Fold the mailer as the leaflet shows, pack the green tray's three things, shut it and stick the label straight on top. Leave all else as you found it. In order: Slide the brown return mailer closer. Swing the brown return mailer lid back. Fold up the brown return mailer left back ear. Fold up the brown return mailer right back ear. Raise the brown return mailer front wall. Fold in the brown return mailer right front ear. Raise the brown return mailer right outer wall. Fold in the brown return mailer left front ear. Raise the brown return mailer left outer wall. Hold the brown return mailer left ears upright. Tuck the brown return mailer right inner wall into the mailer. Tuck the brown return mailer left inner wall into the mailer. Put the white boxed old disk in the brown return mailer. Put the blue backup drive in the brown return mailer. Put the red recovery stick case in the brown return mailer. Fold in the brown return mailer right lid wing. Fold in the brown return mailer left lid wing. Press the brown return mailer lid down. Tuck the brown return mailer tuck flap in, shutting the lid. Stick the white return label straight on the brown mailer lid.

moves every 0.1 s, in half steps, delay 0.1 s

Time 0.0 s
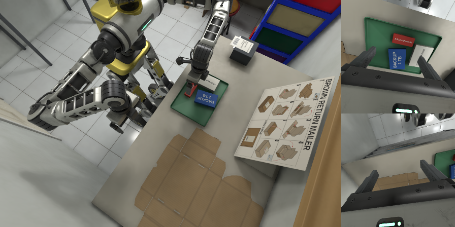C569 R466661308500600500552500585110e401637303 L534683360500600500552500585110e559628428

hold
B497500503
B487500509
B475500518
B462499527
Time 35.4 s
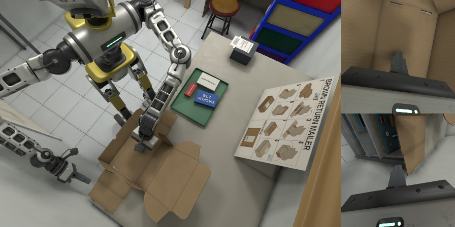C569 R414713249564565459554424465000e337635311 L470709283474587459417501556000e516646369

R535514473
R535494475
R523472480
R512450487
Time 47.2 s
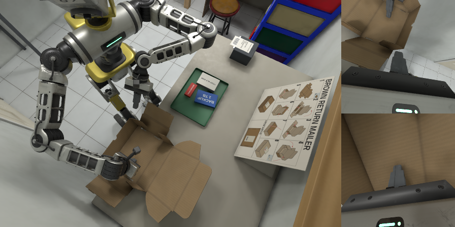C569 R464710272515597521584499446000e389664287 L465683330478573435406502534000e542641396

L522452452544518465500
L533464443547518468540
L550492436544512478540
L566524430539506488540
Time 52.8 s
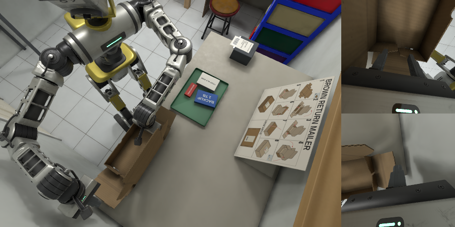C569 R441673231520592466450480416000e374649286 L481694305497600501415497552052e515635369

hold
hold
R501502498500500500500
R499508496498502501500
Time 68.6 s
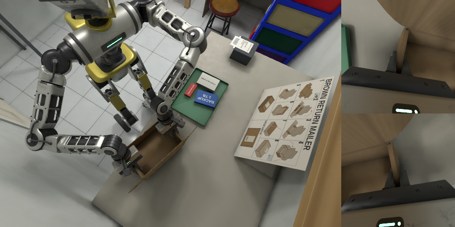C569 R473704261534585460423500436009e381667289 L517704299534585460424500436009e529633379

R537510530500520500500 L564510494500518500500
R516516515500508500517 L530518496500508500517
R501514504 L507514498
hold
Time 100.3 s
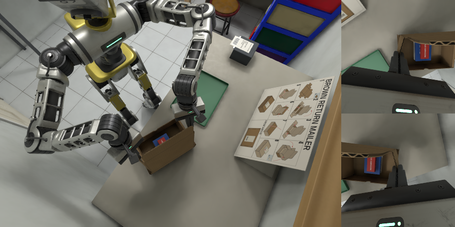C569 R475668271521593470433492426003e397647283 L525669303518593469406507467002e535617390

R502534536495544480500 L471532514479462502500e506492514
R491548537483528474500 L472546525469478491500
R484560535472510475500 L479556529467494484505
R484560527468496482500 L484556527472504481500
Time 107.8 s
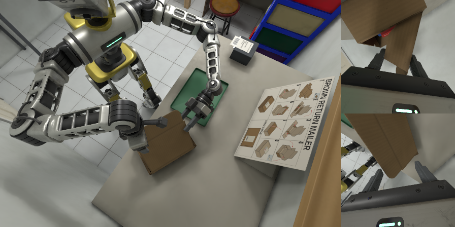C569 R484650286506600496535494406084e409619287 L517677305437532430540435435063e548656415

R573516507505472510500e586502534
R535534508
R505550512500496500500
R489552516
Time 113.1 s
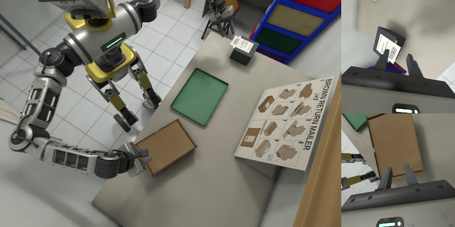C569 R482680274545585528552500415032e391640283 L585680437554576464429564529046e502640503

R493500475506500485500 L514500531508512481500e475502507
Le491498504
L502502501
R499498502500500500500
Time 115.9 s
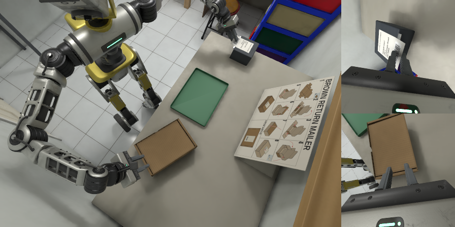C569 R480680269553579532552499415032e386644283 L597692437560571463439571537012e508642501

L500500500500500500497
hold
L498506499
hold
L498506499501500502497
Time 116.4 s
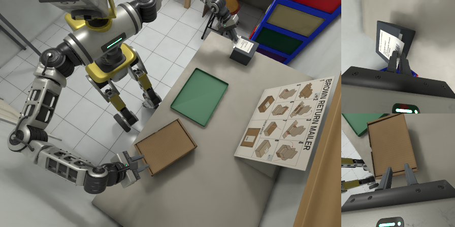C569 R480680269553579532552499415032e386644283 L598691437561570463440571537008e508642501

hold
L498500499
L498480499e495506503
L498462501
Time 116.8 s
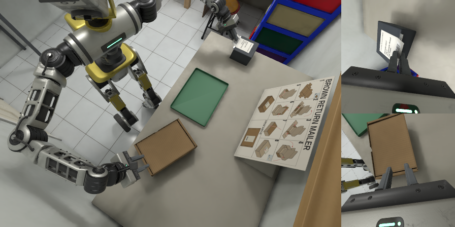C569 R480680269553579532552499415032e386644283 L598690437561570463441572536006e508642501

L495450503501500502497
L498444499
L501436498500500500500
L495432490
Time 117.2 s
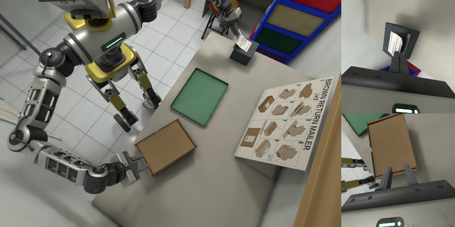C569 R480680269553579532552499415032e386644283 L597681437560571463439570537000e507642501

L483432474500502500500
L469448451500504500500e515504492
L453474426500506500500
L442490412500508500500
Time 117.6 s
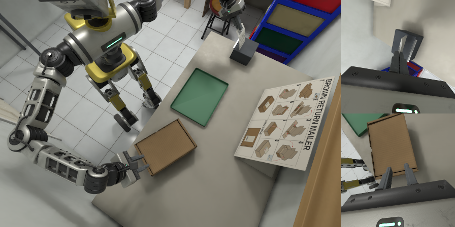C569 R480680269553579532552499415032e386644283 L594668431560571463440570538000e509641500

L439496409500508500500
L439496409500508500500
L440498407500510500500e546498472
L440496407500510500500e552498463
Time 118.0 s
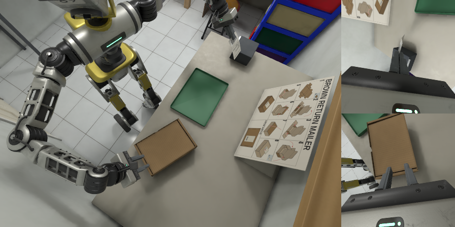C569 R480680269553579532552499415032e386644283 L581666413558571459442571541000e515640497

L440496407500508500500e561496455
L437496409500508500500
L437496409500508500500
L440496407498508499500
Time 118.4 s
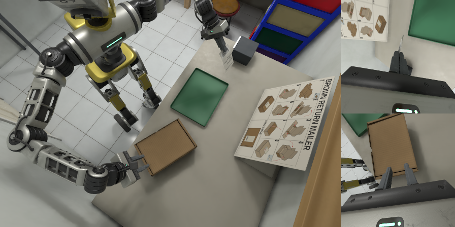C569 R480680269553579531552499415032e386644283 L568665393555571456445570545000e528639487

L440498407498510499500
L439498409500510500500
L437498409500508500500e557482390
L439498409500508500500e548482385
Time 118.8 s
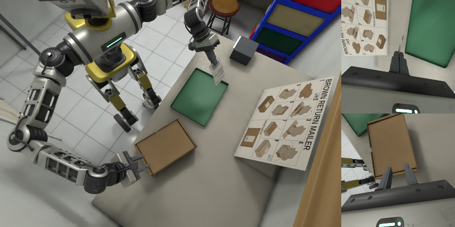C569 R480680269553579531552499415032e386644283 L555664373552570452448571548000e543638469

L441498412500508500500e537486382
L442500414499508502500e526490385
L444500415499508502500
L443500417500508500500
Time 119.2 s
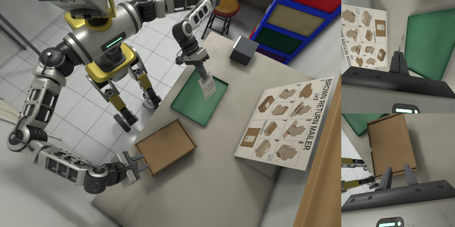C569 R480680269553579531552499415032e386644283 L542664354549571449451571551000e551634444

L443502417500508500500
L443502417500508500500
L445502417500508500500
L443502417498508499500
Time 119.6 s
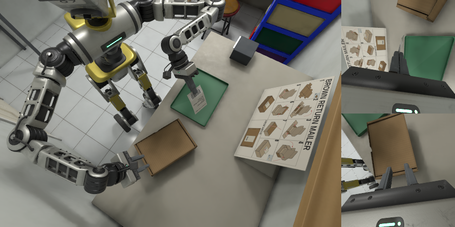C569 R480680269553579531552499415032e386644283 L530664337546571447453570554000e551633420

L443502417498508499500
L443502417500508500500
L443502417500508500500
L443502417498508499500
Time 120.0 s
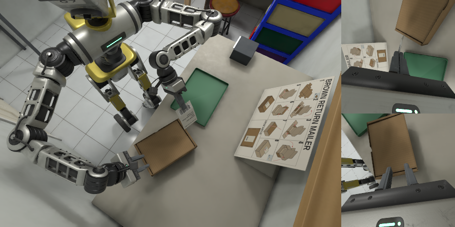C569 R480680269553579531552499415032e386644283 L518665319544571445457571556000e544633400

L443502417498508499500
L445502417500508500500
L445502417500510500500
L446500422498508499500
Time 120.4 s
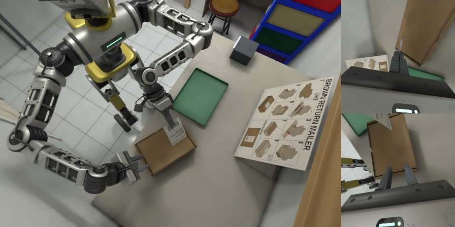C569 R480680269553579531552499415032e386644283 L506666301541571442460571558000e534632384

L452500430498506501500
L467500451499506502500
L486500477500504500500
hold
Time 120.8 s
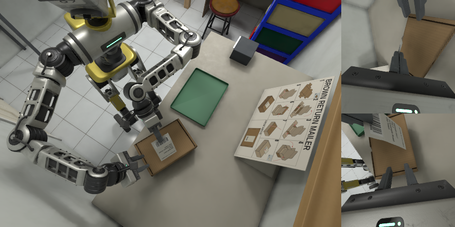C569 R480680269553579532552499415032e386644283 L496666286538571440462570560000e522632374

L502498501498500499500
hold
hold
hold
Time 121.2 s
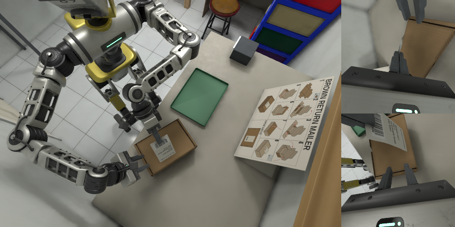C569 R480680269553579532552499415032e386644283 L495666286538570440463571560000e522632373

L502516494
L503532490
L502540494502498501500
L499538504
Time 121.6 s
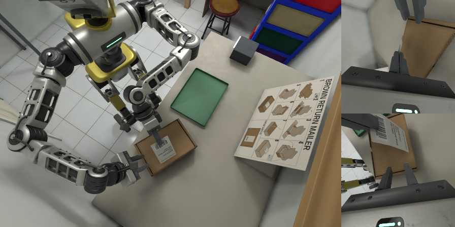C569 R480680269553579532552499415032e386644283 L496669285538570440463571560000e522634373

L492534514
L485534523
L485534523
R506500502 L487536521
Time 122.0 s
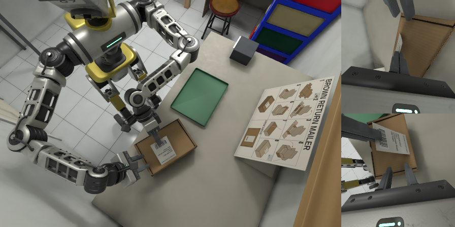C569 R480680269553579532552499415032e386644283 L494677287538571441462571560000e522638373

R527508514 L491536518
R552516530 L492536514
R572522544500498500500 L493534508
R581524549 L494530507
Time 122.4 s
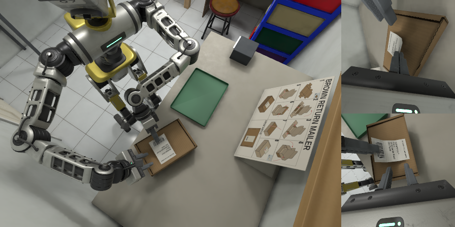C569 R486681272553579532552499415032e390644283 L492684291538571441462571560000e523641374

R568524539 L496518505
R547524526500500500500
R523524513
R508528507
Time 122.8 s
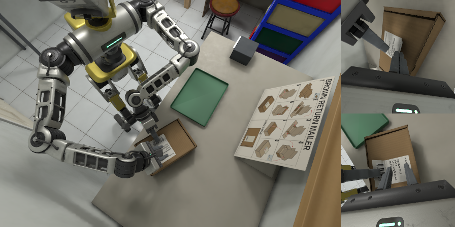C569 R500686280553579532553499415032e402647283 L491688292538571440462571560000e523644374

R500530500
R500526500
R500516500
hold
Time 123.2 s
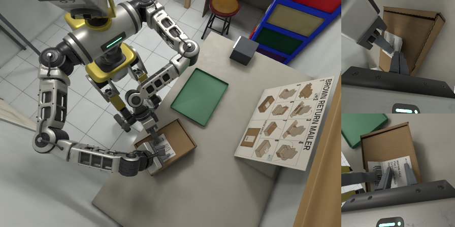C569 R501691281553578532553499415032e403649283 L491688292538571441462570560000e523644374

hold
L501500498
R500516500
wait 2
L502500501500500500514
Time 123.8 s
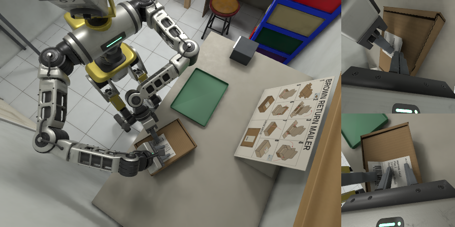C569 R501691281553578533553499415032e403649283 L491688292538571441462570560000e523644374

hold
hold
L500500500
L497496503
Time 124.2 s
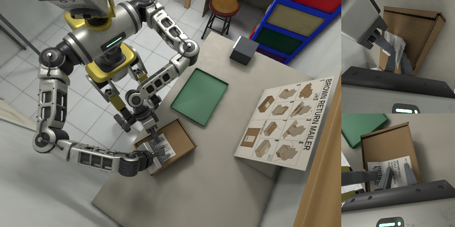C569 R501691281553578533553499415032e403649283 L491688292538571441462571560014e523644374

L493486510
R498508501 L489478516
R493488508 L491476518
R484474525499500502468 L496474522
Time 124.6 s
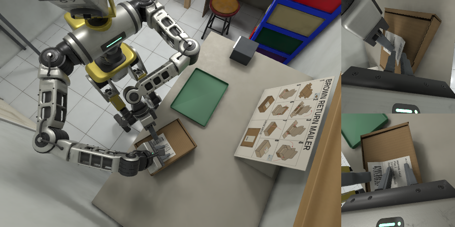C569 R501691282553578532553499415031e402649283 L489685295538571440462571560014e523642374

R469474549 L507466531
R462494560 L521456542500500500526
R472512544 L532452547
R487522523 L531458543
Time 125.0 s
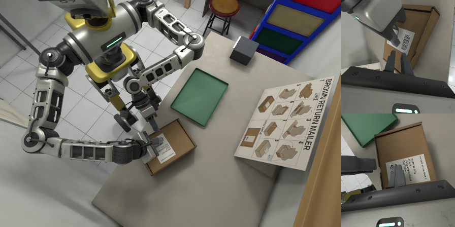C569 R495688291553579532553499415000e395647283 L492677302538571440462571560031e528638377

R493526510 L520476525
R494524505
R498514501
hold
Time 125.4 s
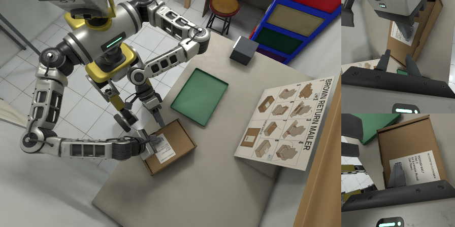C569 R493692294553578532553499415000e392649283 L495673307538571440462571560040e533635382

hold
hold
R500484500
R497458497499500502540
R488436490
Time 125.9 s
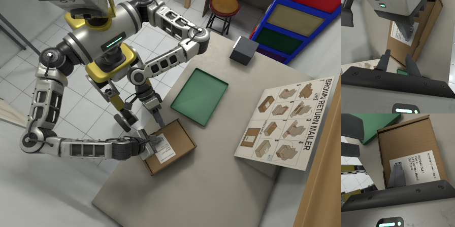C569 R493691294553579532553500415000e392649283 L495673306538571441462570560040e532635382

R470436481
R446438465
R426440453
R424450453
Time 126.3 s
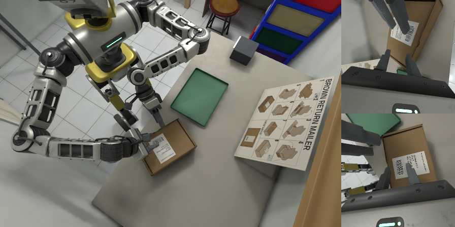C569 R487678289553579532553499415040e387644283 L495673306538571441462570560040e532635382

R440460462
R466478480
hold
hold
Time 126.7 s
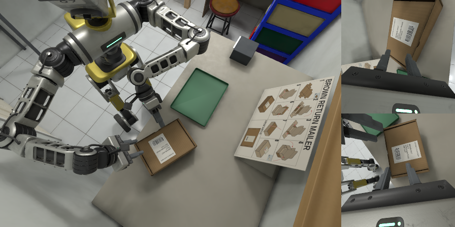C569 R474669282553579532553499415040e378641285 L495673306538571441462570560040e532635382

hold
hold
hold
R501500498
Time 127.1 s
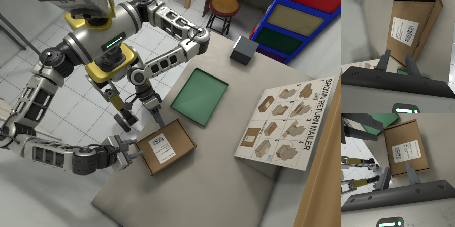C569 R474669282553579532553499415040e378641285 L495673306538571441462570560040e532635382

hold
hold
hold
hold
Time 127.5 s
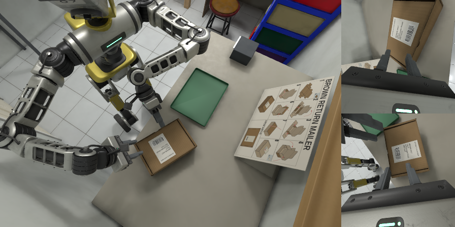C569 R474669281553579532553499415040e378641285 L495673306538571441462570560040e532635382

done
